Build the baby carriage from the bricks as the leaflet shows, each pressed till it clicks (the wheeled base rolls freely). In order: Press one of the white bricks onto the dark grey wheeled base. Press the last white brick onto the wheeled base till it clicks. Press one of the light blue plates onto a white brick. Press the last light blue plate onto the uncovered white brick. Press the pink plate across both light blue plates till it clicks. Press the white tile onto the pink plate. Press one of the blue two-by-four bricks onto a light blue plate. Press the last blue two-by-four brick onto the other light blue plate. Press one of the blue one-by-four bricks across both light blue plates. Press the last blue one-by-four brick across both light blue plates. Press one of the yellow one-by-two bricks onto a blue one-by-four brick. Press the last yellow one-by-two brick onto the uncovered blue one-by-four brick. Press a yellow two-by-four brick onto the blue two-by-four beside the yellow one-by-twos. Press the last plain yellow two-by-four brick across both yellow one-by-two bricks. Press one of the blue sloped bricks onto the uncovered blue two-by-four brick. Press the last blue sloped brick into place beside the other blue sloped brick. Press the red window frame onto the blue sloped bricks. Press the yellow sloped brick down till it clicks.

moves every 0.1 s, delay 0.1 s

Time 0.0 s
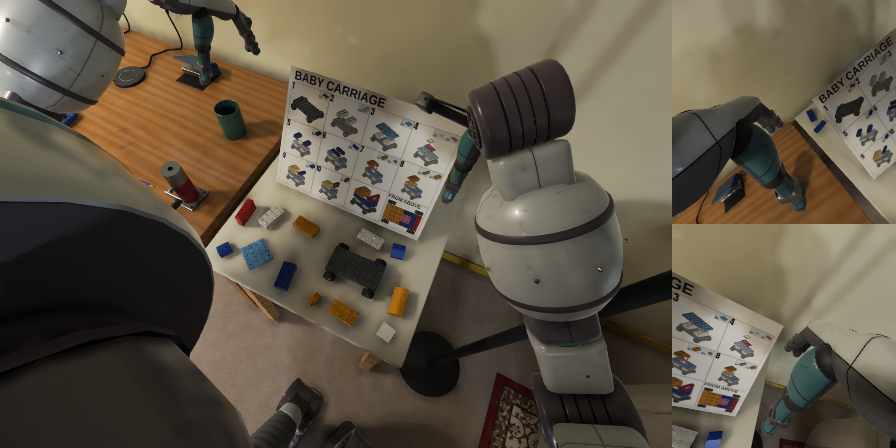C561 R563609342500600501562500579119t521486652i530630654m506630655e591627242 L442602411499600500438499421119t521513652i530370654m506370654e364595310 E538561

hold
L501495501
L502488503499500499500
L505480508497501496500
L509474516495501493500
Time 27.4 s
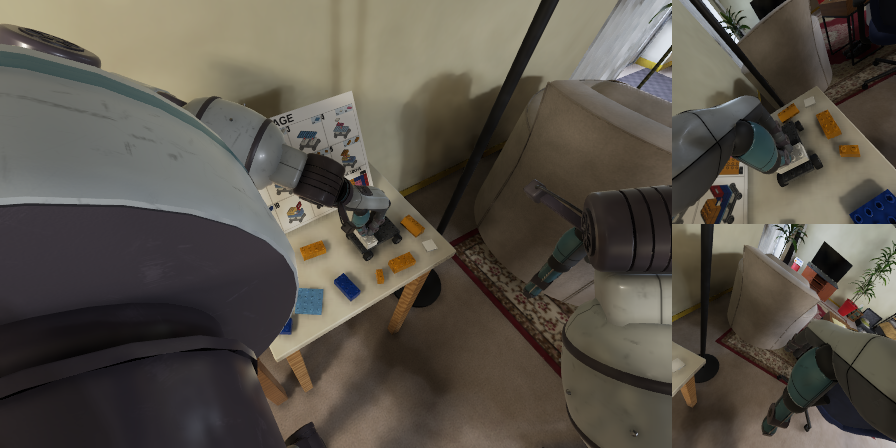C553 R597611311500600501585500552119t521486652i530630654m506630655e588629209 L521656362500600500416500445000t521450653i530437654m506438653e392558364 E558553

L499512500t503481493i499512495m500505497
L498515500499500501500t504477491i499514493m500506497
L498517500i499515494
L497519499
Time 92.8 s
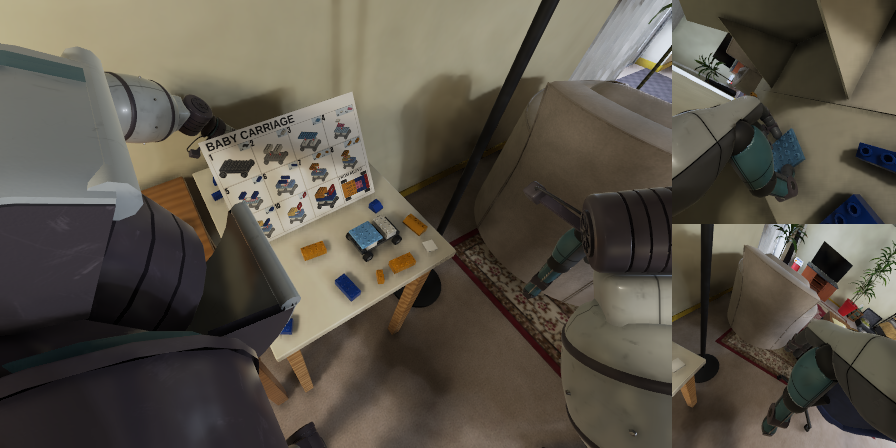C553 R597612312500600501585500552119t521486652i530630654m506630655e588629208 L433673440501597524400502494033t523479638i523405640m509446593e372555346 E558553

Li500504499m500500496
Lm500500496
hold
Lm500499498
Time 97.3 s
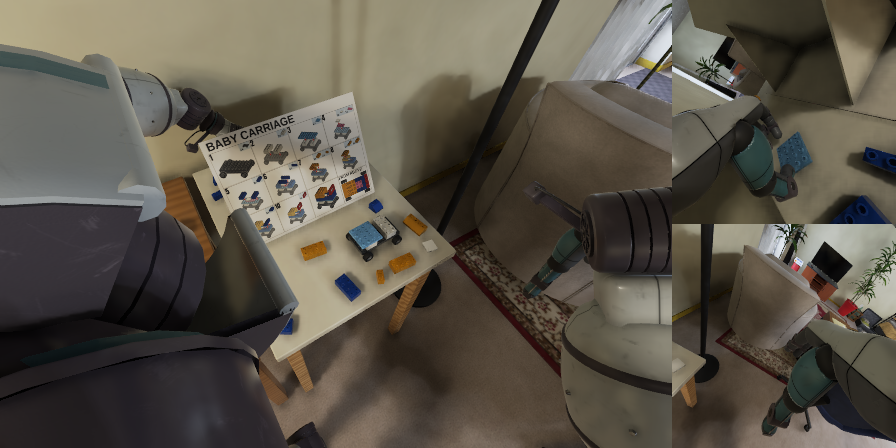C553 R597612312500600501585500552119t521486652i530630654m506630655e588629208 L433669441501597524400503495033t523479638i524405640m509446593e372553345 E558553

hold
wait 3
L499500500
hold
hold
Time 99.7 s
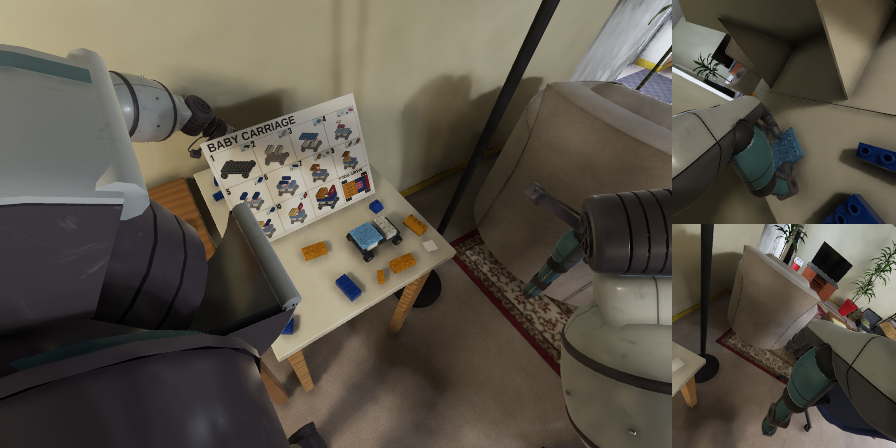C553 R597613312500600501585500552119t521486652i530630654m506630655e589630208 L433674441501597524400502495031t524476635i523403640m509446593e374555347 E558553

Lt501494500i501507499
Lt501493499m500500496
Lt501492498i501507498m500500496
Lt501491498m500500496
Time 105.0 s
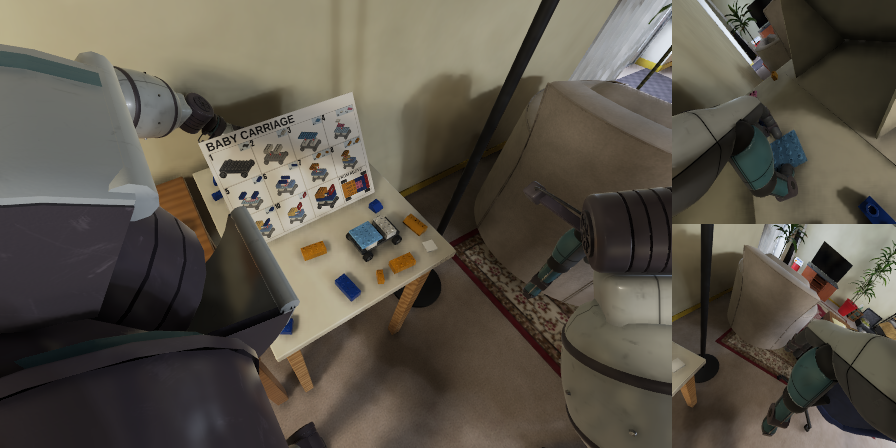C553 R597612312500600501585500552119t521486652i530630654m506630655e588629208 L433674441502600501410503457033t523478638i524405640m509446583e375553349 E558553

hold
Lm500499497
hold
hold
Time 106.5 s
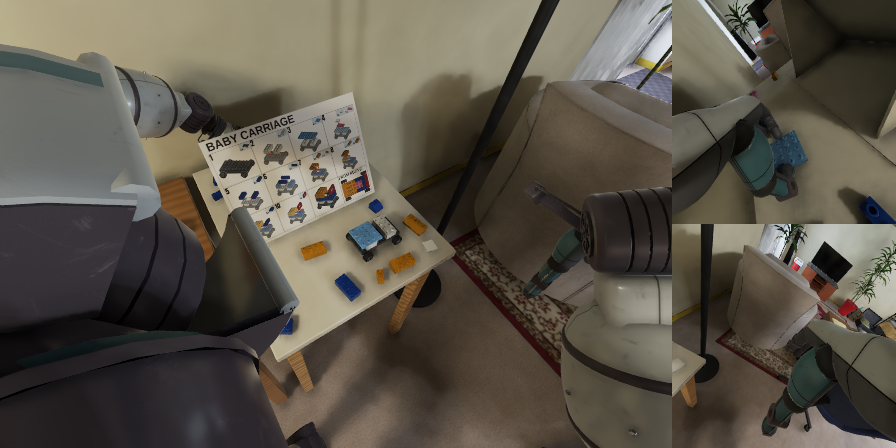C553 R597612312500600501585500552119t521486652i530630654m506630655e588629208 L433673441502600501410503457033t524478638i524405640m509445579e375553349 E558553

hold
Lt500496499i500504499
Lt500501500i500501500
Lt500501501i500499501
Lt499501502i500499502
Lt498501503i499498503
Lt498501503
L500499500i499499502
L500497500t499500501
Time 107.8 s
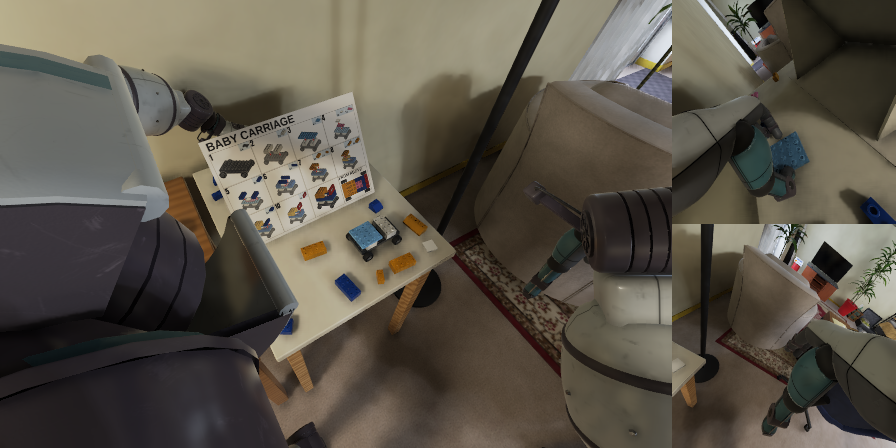C553 R597612312500600501585500552119t521486652i530630654m506630655e588629208 L433672441502600501410503457036t522481642i523403643m509445580e375552349 E558553

Lm500501509
Lm500500506
Lm500499504
Lt501498498i500501500
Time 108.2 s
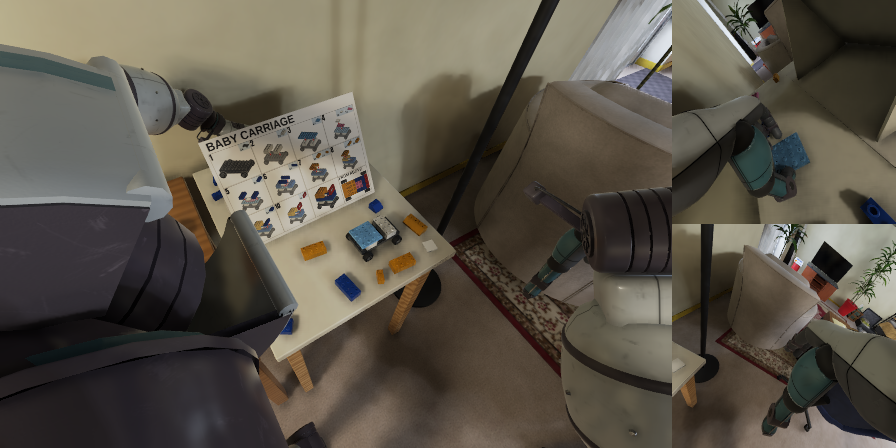C553 R597612312500600501585500552119t521486652i530630654m506630655e588629208 L433671441502600501410503457036t522481641i523403643m509446591e374551349 E558553

Lt500496500i500503500
Lt501499498i501501498
Lt500499500i500501500
Lt500497499i500503499m500500498
Lt500500498i500500498m499500501
Lt500499500i500501500m499500500
Lt501497499i501503499m500500498
Lt500501499i500499498m500500501
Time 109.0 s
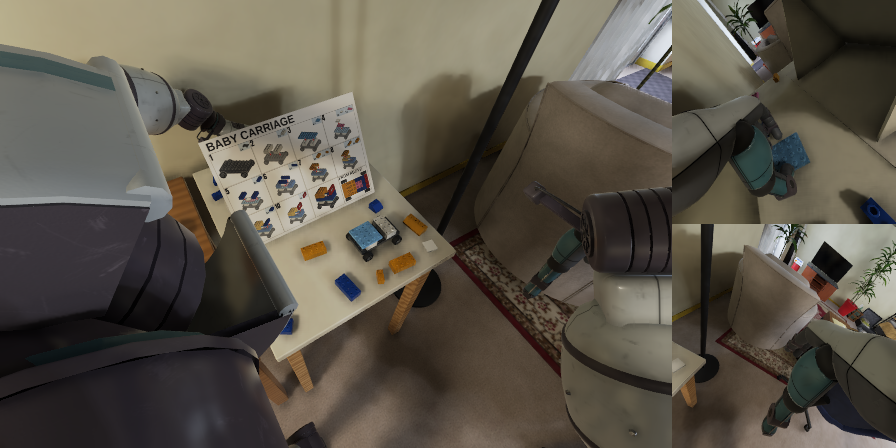C553 R597612312500600501585500552119t521486652i530630654m506630655e588629208 L433671441502600501410503457031t523478639i523406641m508446592e374551349 E558553

Lt500500499i500500499m500500501
Lt500503499i499497499m500500502
L500501499i500499499
L501503499i500499499
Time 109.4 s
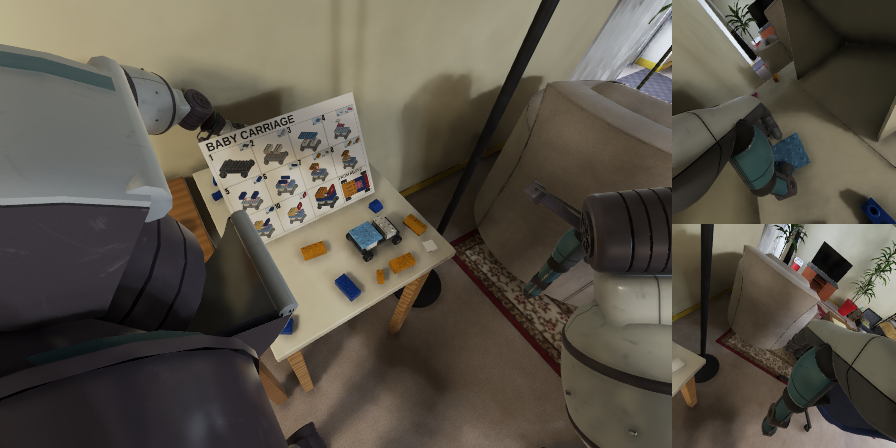C553 R597612312500600501585500552119t521486652i530630654m506630655e588629208 L433671441502600501410503457031t523477638i524406640m508446593e374551349 E558553

L501505499
L500505500
L500504500
L500503500
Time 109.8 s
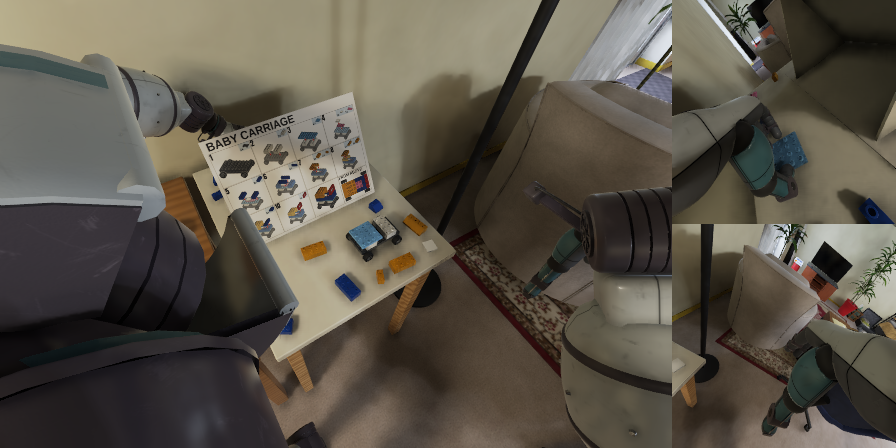C553 R597612312500600501585500552119t521486652i530630654m506630655e588629208 L433673441502600501410503457033t523479637i524405639m508446593e375552349 E558553

hold
L500503500
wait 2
Lt501496497i501503496
Lt501495496i501505496
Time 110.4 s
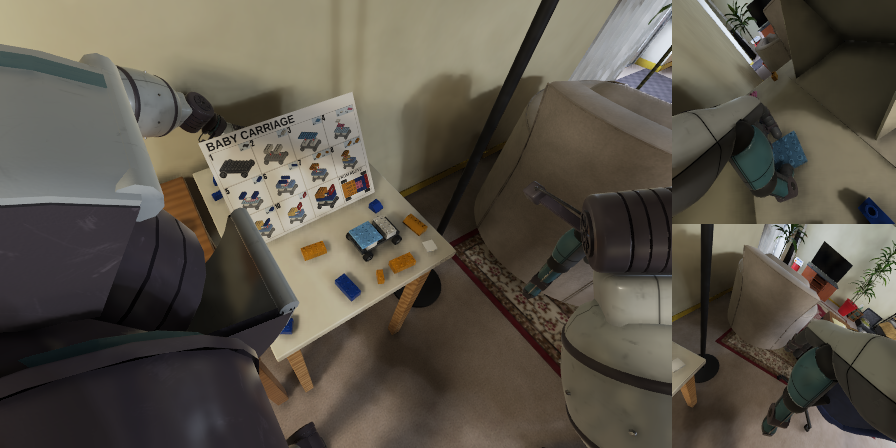C553 R597612312500600501585500552119t521486652i530630654m506630655e588629208 L433673441502600501410502457032t523478637i524405639m508446593e375552349 E558553

Lt501496497
Lt500502501i500499500
Lt499500502i500503500m500500499
Lt500496501i501505499m500501496
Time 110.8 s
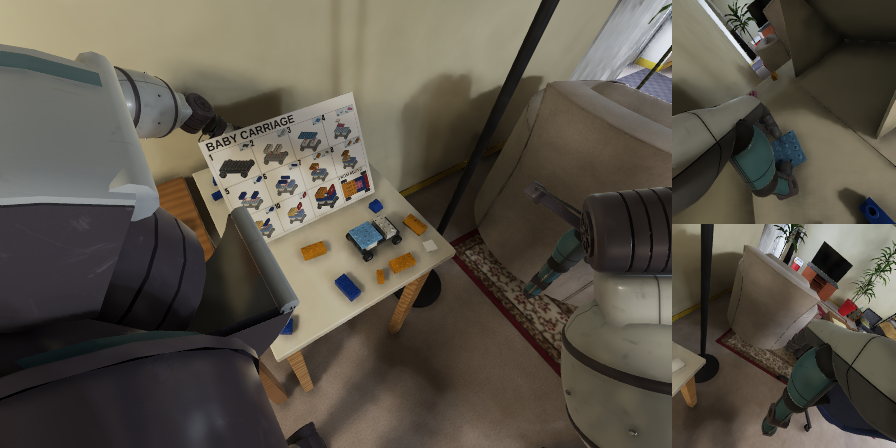C553 R597612312500600501585500552119t521486652i530630654m506630655e588629208 L433674441502600501410502457029t524476635i524408636m508446593e375553349 E558553

Lt500493499i501507498
Lm500500496
Lm500500496
Lm500500496
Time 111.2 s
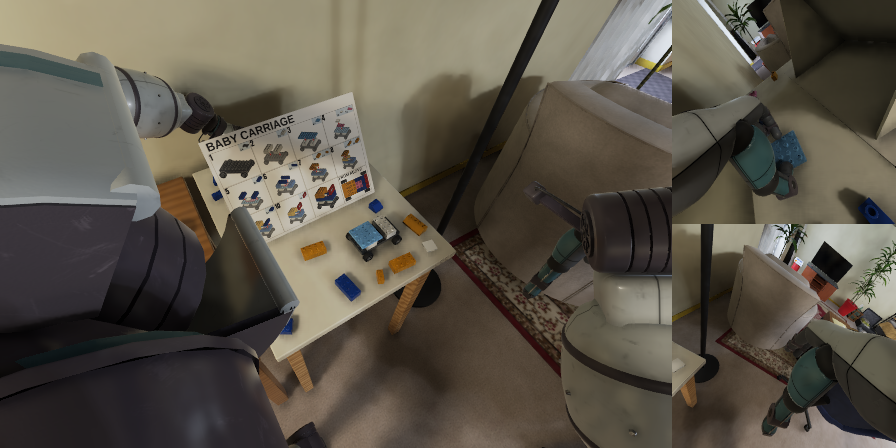C553 R597612312500600501585500552119t521486652i530630654m506630655e588629208 L433673441502600501410502457028t524476635i524408636m508446588e375553349 E558553

Lm500500496
Lm500500496
hold
L499495499m500500496
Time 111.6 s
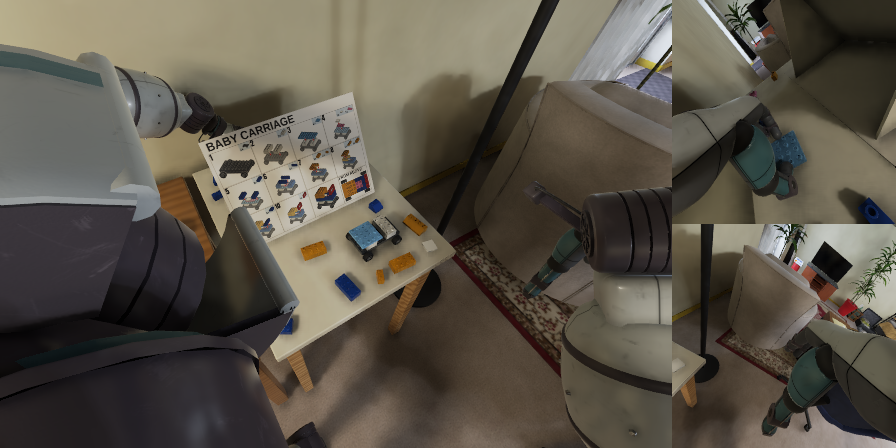C553 R597612312500600501585500552119t521486652i530630654m506630655e588629208 L433673441502600501410502457028t524476635i524408636m508446583e375553349 E558553

L498486498
L496474495
L494463492m500498498
L493454489
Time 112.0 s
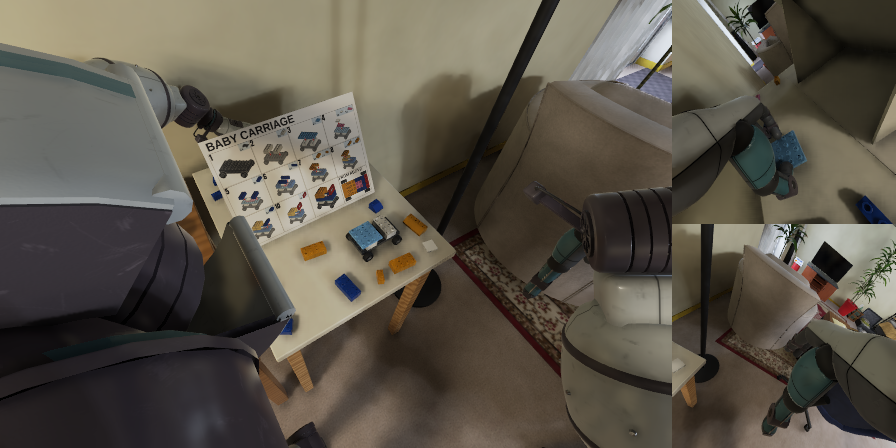C553 R597612312500600501585500552119t521486652i530630654m506630655e588629208 L432666439502600501410503457028t524476636i524408636m508446580e372549346 E558553

L494449487
L495448486
L496448485
L497448484
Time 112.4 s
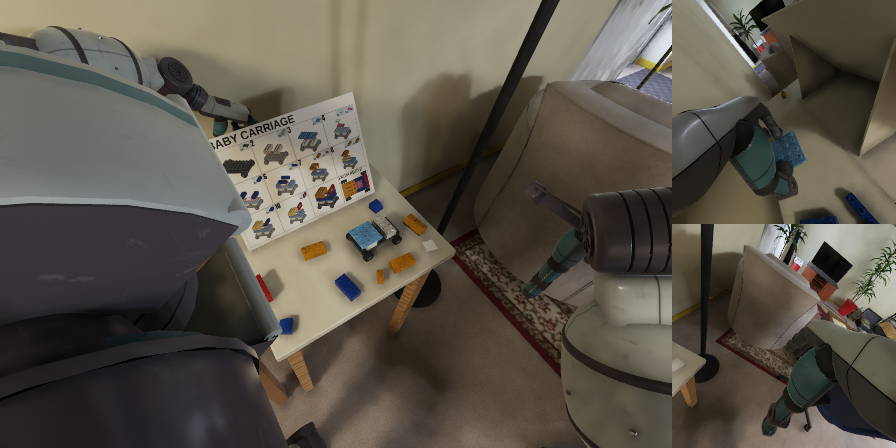C553 R597612312500600501585500552119t521486652i530630654m506630655e588629208 L430645434502600502410503457029t524476636i524408636m508444578e365538338 E558553

L499447484e488470478
L502448482
L506449481
L509450479499500499500
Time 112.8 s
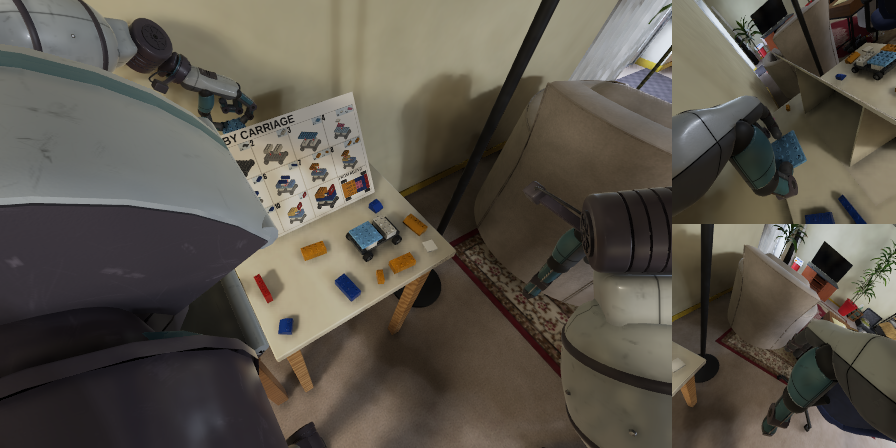C553 R597612312500600501585500552119t521486652i530630654m506630655e588629208 L430622427502600502410502457029t524476636i524408636m508444578e359525328 E558553

L513452478
L518455476
L523459474
L529464473
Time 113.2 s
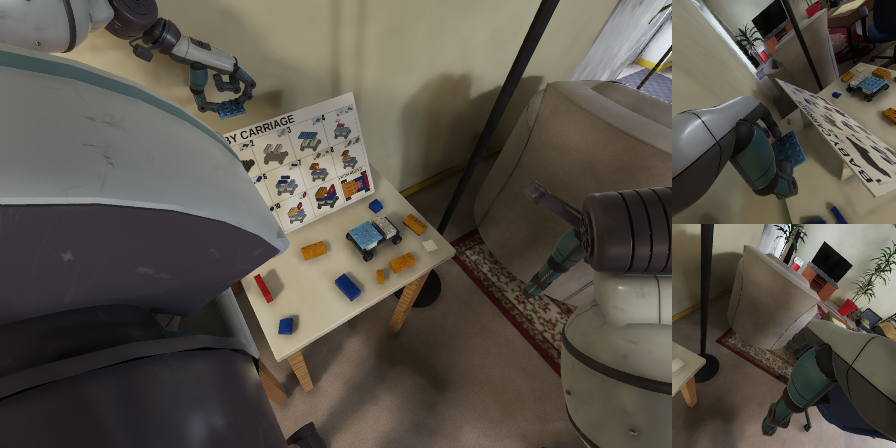C553 R597612312500600501585500552119t521486652i530630654m506630655e589629208 L436603418502600502410503457029t524476636i524408636m508444578e356514318 E558553

L535470472
L540478471499501500500e507474498
L543487471499504500500e508479504
L546495473499509499500e508492512
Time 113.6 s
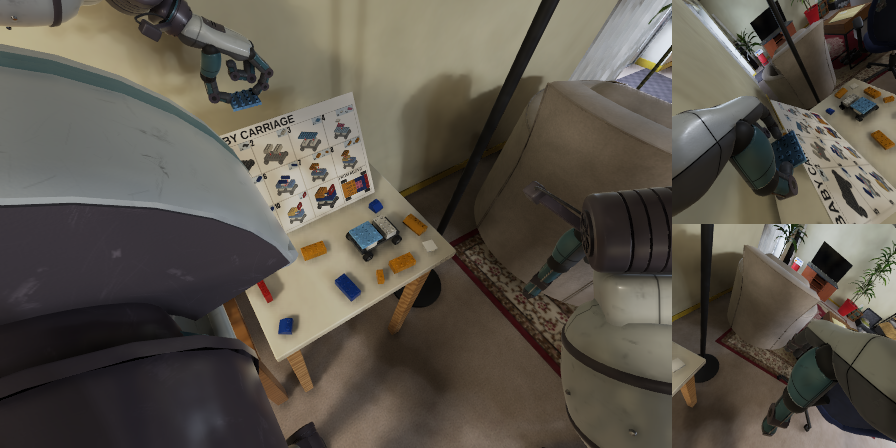C553 R597612312500600501585500552119t521486652i530630654m506630655e588629208 L451591406501600501410502457029t524476636i524408636m508444578e357502314 E558553

L546501476500514499500e507507520
L545507478500518499500e508516527
L545511478500520499500
L545516479499520500500
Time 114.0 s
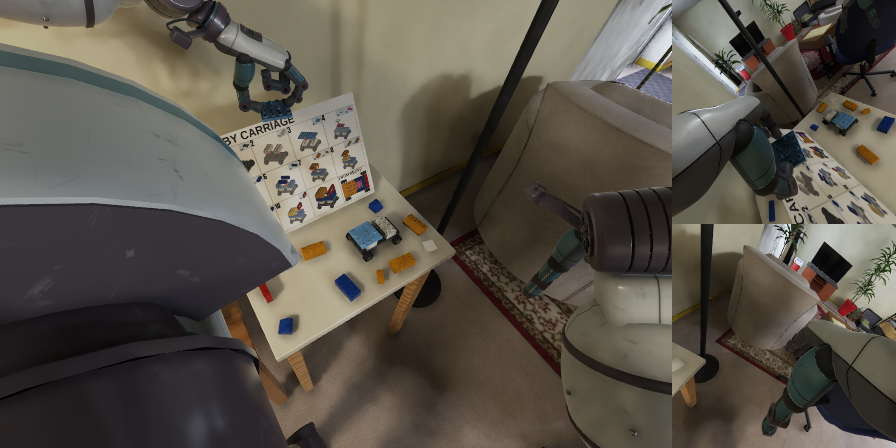C553 R597612312500600501585500552119t521486652i530630654m506630655e589629208 L471592395502600501403502478029t524476636i524408636m508444578e361502322 E558553

L545518481499520500500
L544521482500520500500
L543524483500519499500
L541526483500519500500
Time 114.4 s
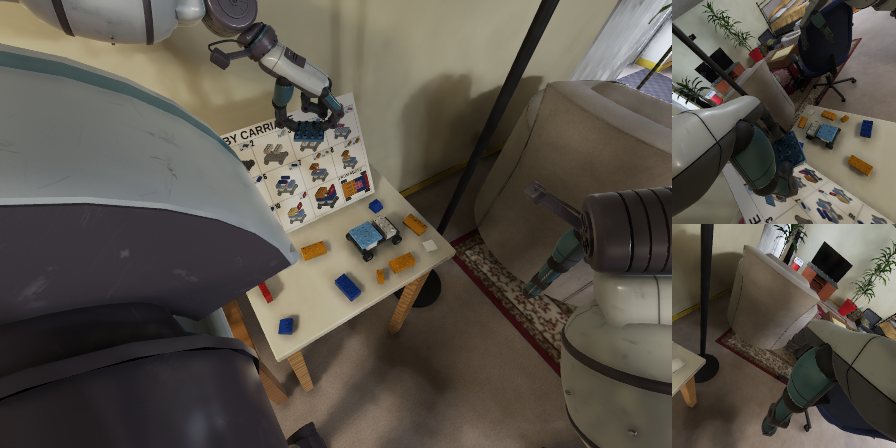C553 R597612312500600501585500552119t521486652i530630654m506630655e588629208 L489600387502600500400502507029t524476636i524408636m508444578e368511338 E558553

L540528485500520500500
L540530485500520500500
L539531486500519500500
L538532487500519500500
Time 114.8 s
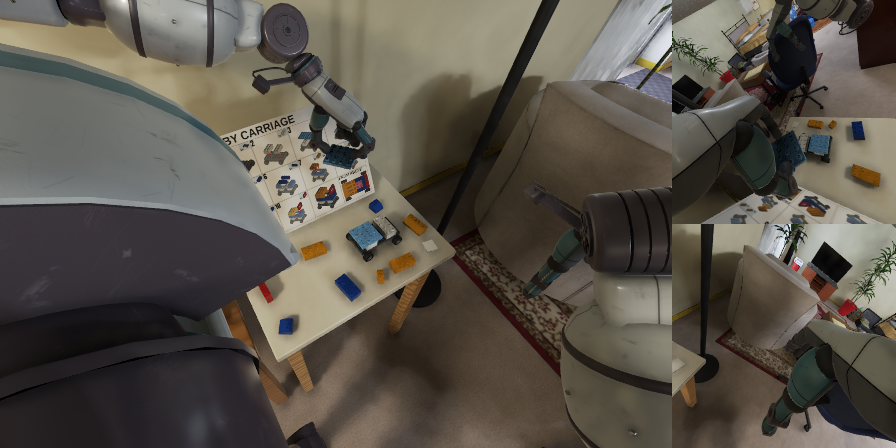C553 R597612312500600501585500552119t521486652i530630654m506630655e589629208 L506613381502600499406502535029t524476636i524408636m508444578e380521355 E558553

L536534488500520500500
L535536488500520499500
L533538489500519499500
L531540490501519500500
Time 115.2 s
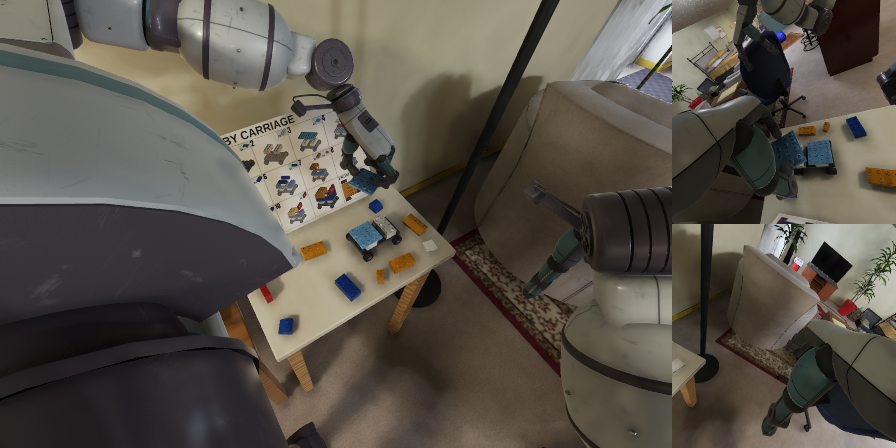C553 R597612312500600501585500552119t521486652i530630654m506630655e588629208 L521627375502600498420503560029t524476636i524408636m508444578e397533370 E558553

L529541491501519500500
L525542492500519500500
L520543494500517500500
L514538496501512500500
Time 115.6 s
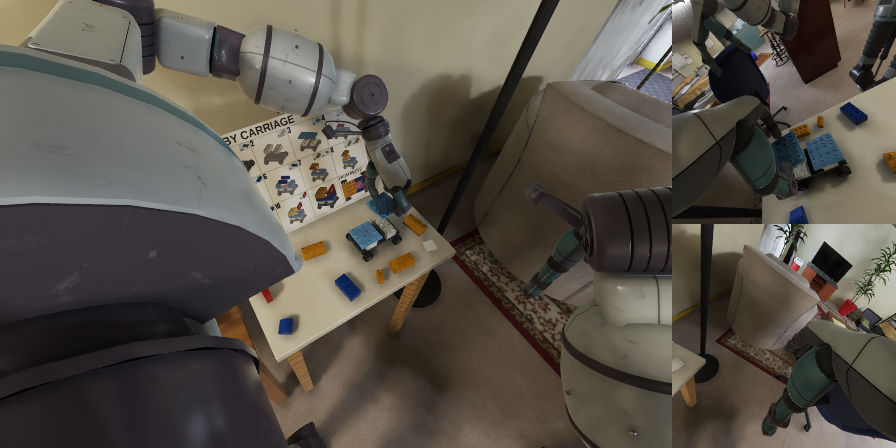C553 R597612312500600501585500552119t521486652i530630654m506630655e588629208 L532645372502600498440503580029t524476636i524408636m508444578e416546379 E558553

L507530498501506500500
L502518499501502500500e510505503
hold
hold
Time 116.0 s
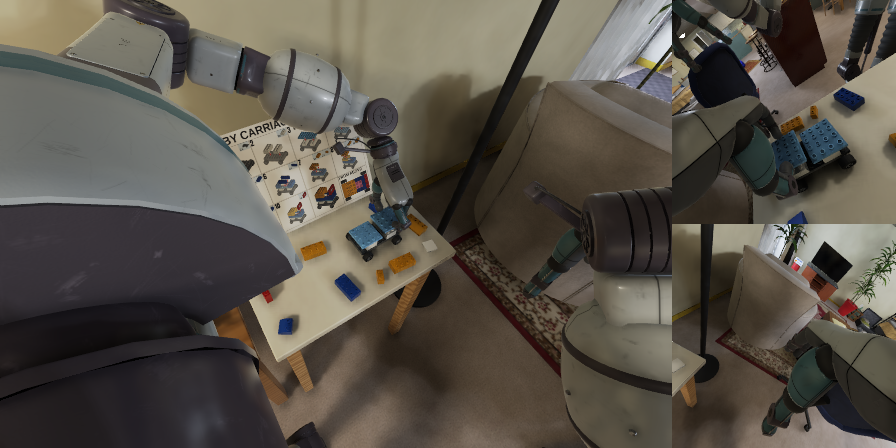C553 R597612312500600501585500552119t521486652i530630654m506630655e588629208 L535656371501600498447502584029t524476636i524408636m508444578e425553382 E558553

L500499500
hold
L500502501
L499504501
L499506501
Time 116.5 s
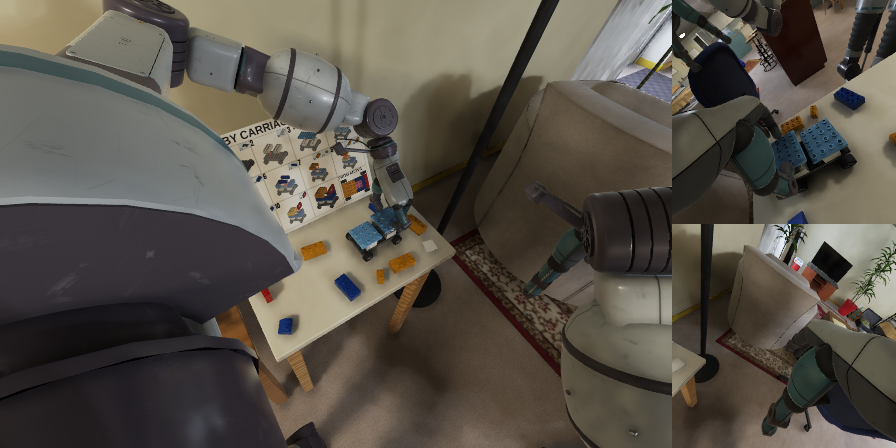C553 R597612312500600501585500552119t521486652i530630654m506630655e588629208 L535656371502600498446502584029t524476636i524408636m508444578e425552382 E558553

L499507500
L499506500500500501500
L500505500
hold
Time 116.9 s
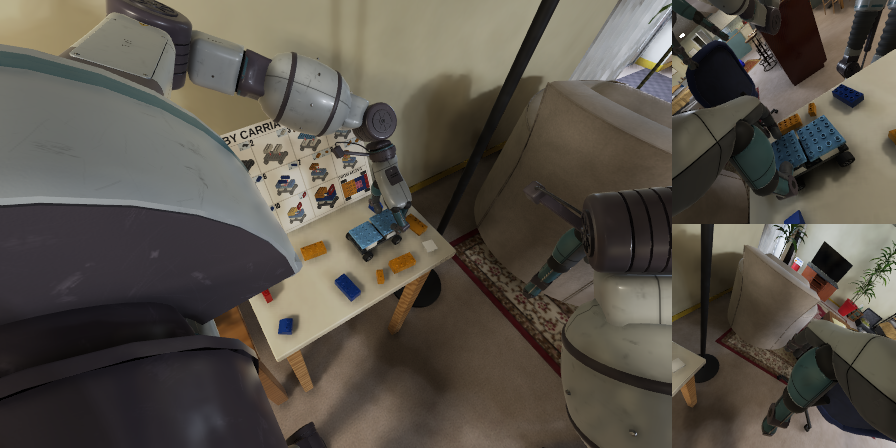C553 R597612312500600501585500552119t521486652i530630654m506630655e588629208 L534658371501600498446502584029t524476636i524408636m508444578e426553382 E558553

hold
L499500500
hold
hold
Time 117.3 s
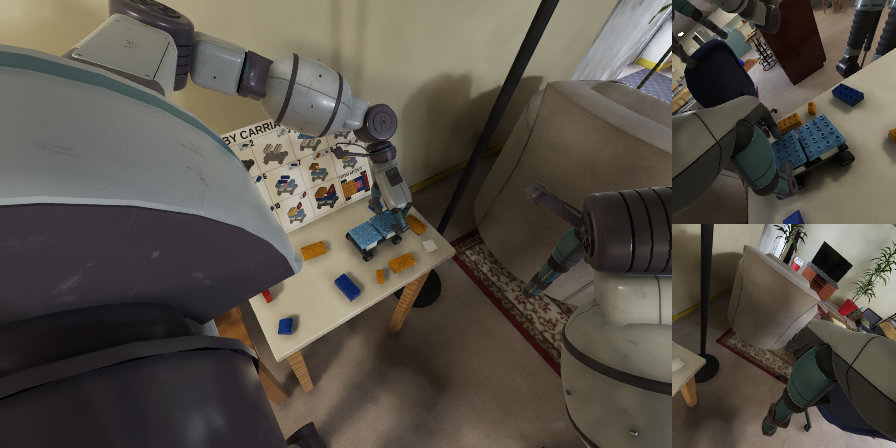C553 R597612312500600501585500552119t521486652i530630654m506630655e588629208 L534659371501600498446502584029t524476636i524408636m508444578e426554382 E558553

hold
L500500499499500500500
L499501499
L499502499
L500502500
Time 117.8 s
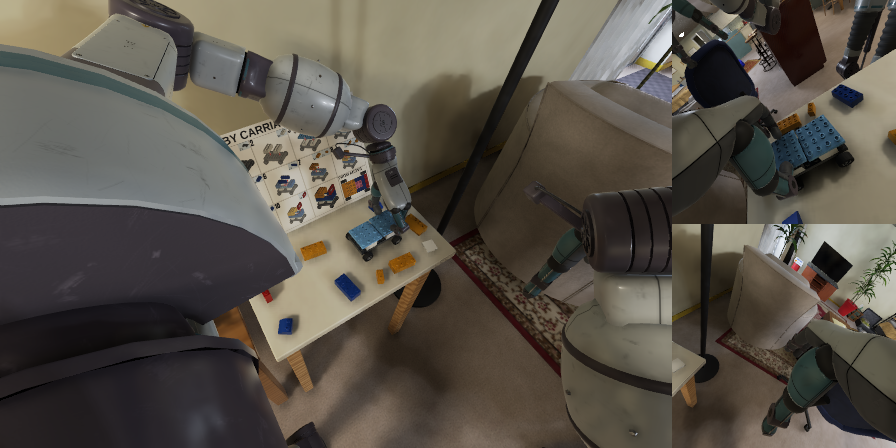C553 R597612312500600501585500552119t521486652i530630654m506630655e588629208 L534659371501600498446503584029t524476636i524408636m508444578e426554382 E558553

L500502500
L499502501
L499502501
hold
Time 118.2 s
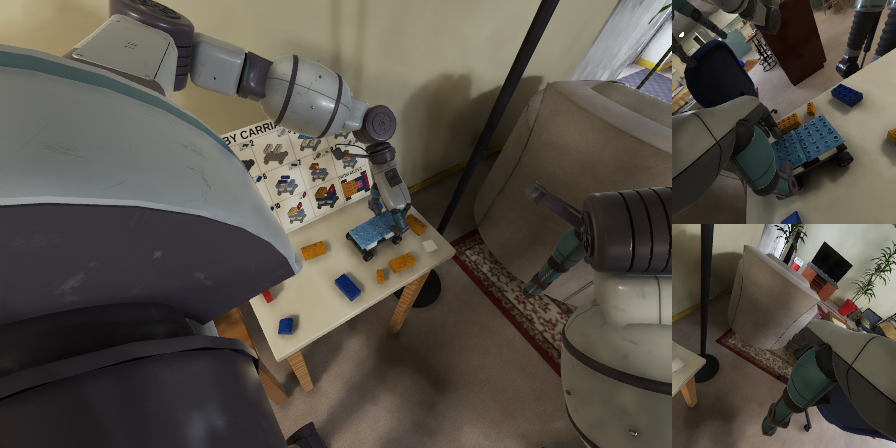C553 R597612312500600501585500552119t521486652i530630654m506630655e588629208 L534660371501600498446502584029t524475635i524408636m508444578e426554382 E558553

hold
L500502500
hold
hold
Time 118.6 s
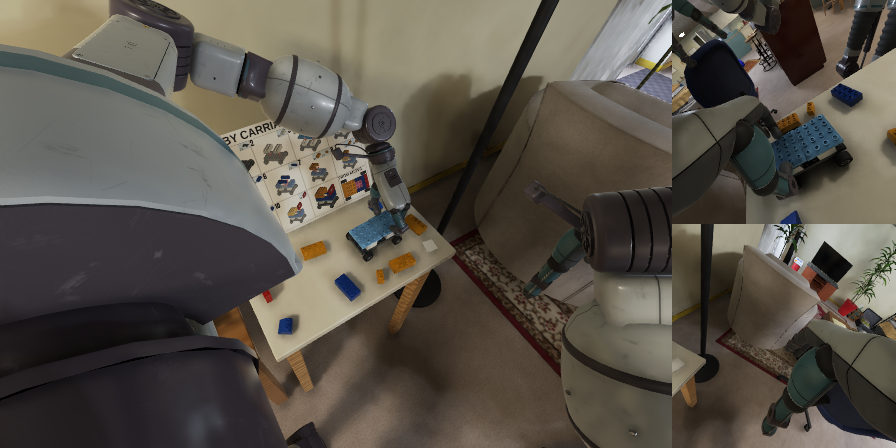C553 R597612312500600501585500552119t521486652i530630654m506630655e588629208 L534660371501600498446502584029t524476635i524408636m508444578e426554382 E558553

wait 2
Lt500497499i500503499
Lt500499500i500501500
Lt500501501i500499501
Lt499501502i500499503
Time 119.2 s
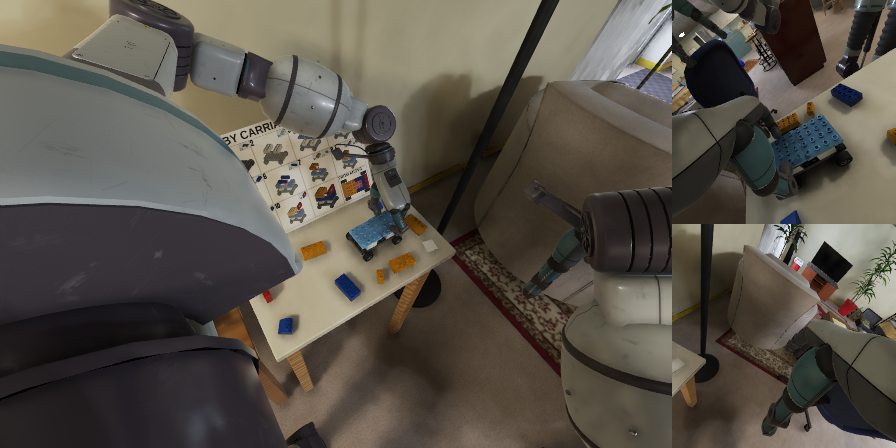C553 R597612312500600501585500552119t521486652i530630654m506630655e588629208 L534660371501600498446502584029t524476635i524408636m508444578e426554382 E558553

Lt498502503
Lt499503505i499498504
Lt500505507i498495507
L500503500t500506507i498494507
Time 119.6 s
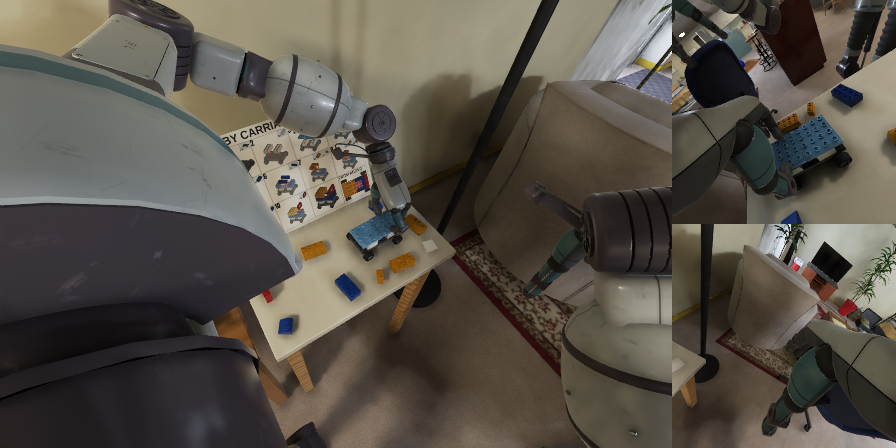C553 R597612312500600501585500552119t521486652i530630654m506630655e589629209 L534659371501600498446502584029t522475638i524408639m508444578e426554382 E558553

Lt500508506i498494506
Li499498502
L499504501t499506503i500501499
L498501501t499506502
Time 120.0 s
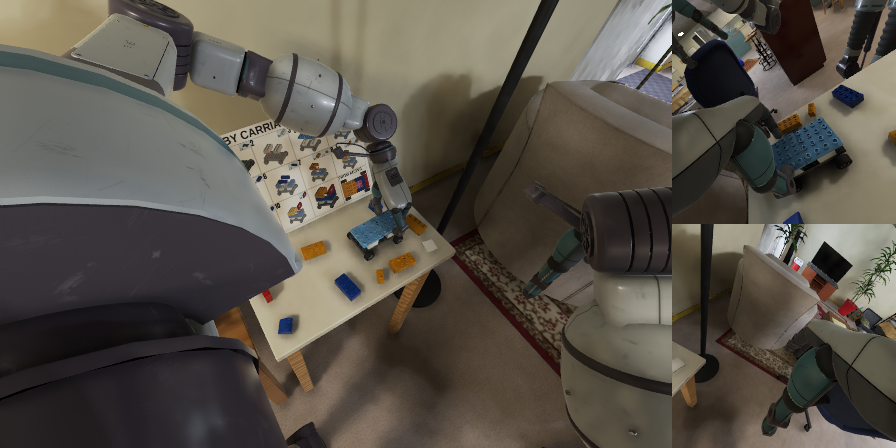C553 R597612312500600501585500552119t521486652i530630654m506630655e588629209 L534659371501600498446502584034t521477642i522402646m508444578e426553383 E558553

L499498501499500499500t499506500i501502498
L500494501t501503499i500500499m500501503
L500490500t502499499m500501504
L500492499m500500507
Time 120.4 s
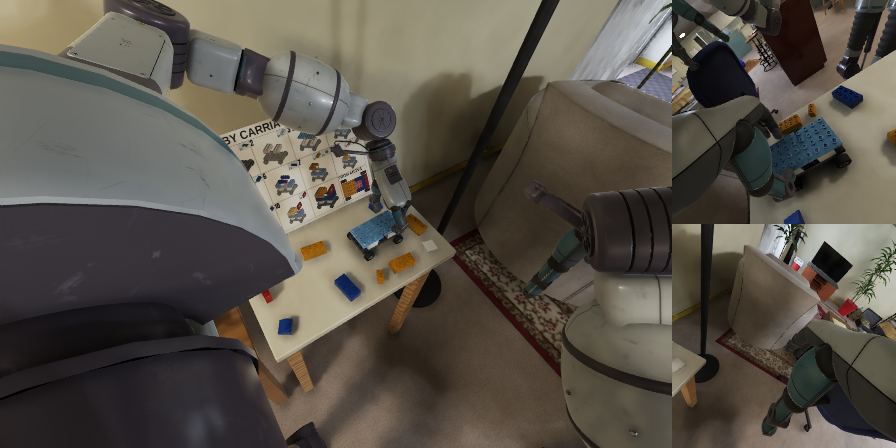C553 R597612312500600501585500552119t521486652i530630654m506630655e588629208 L534657371501600498446503584038t521483643i523403644m508445580e425553382 E558553

L500495499m500500507
Li500499500m500500507
Lm500501506
Lm500501505
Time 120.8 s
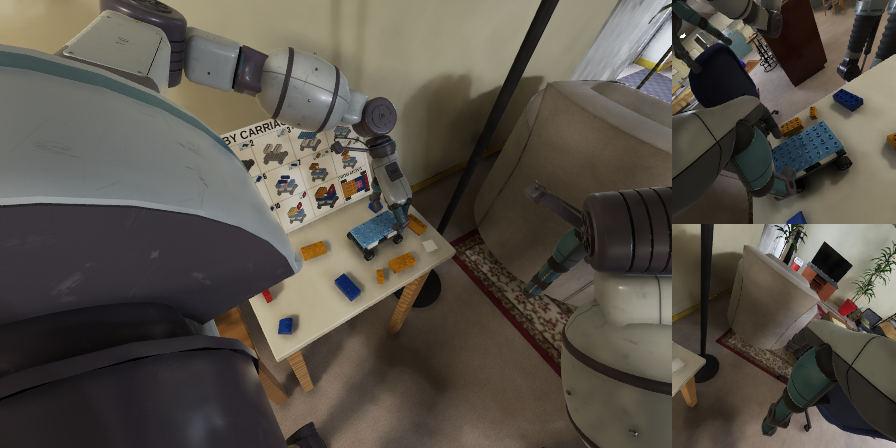C553 R597612312500600501585500552119t521486652i530630654m506630655e588629208 L534655371502600498446503584037t522481643i523403644m508445589e424552382 E558553

hold
L501500500501500501500t501497494i501503494
L502500501502500501500t502496492i502505492
L502500501502500501500t502496492i502505493
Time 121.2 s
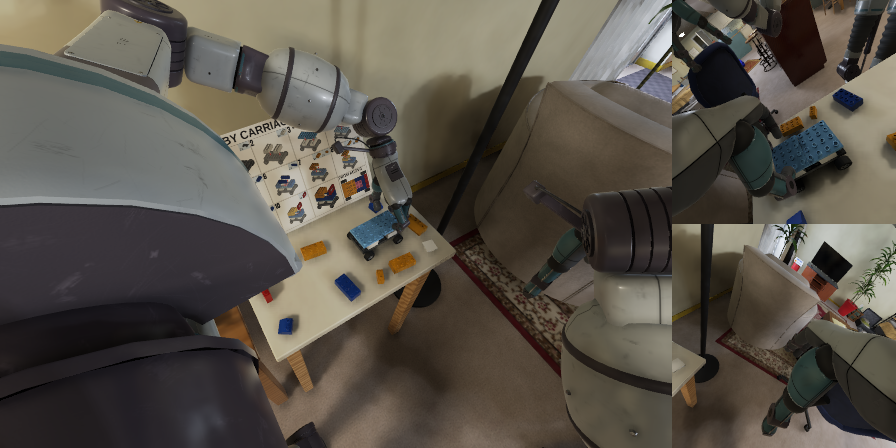C553 R597612312500600501585500552119t521486652i530630654m506630655e588629208 L534655371501600499446502584033t523479640i523405640m508446592e425552382 E558553

Lt501496495i501505497
Li500504499
Lt500497499i500505500
Lt500498500i501505500
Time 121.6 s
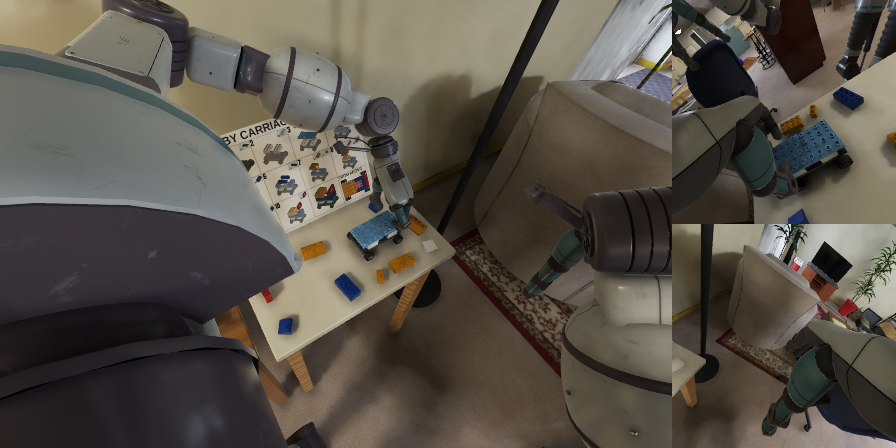C553 R597612312500600501585500552119t521486652i530630654m506630655e588629208 L534655371500600500446500584025t524474633i525411635m508446592e425552382 E558553

Lt500497500i501505500
Lt500496500i501505500
Lt500496500i500505500
Lt500496500i500505500
